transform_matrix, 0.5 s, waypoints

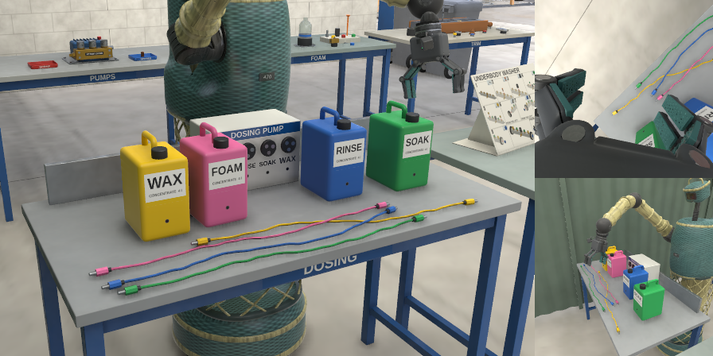R 922 45 357, 29 -2 -96, -88 -41 -25, 112. Base. Camera 2029 -1114 719, -80 49 -35, 52 85 1
matrix: 0.388 -0.876 0.286 0.922 -0.911 -0.411 -0.022 0.045 0.137 -0.252 -0.958 0.357; gripper: 0.112
base: 0.000 0.000 0.000

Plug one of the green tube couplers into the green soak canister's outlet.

matrix: -0.085 -0.996 0.007 0.900 -0.987 0.085 0.139 0.036 -0.139 0.005 -0.990 0.349
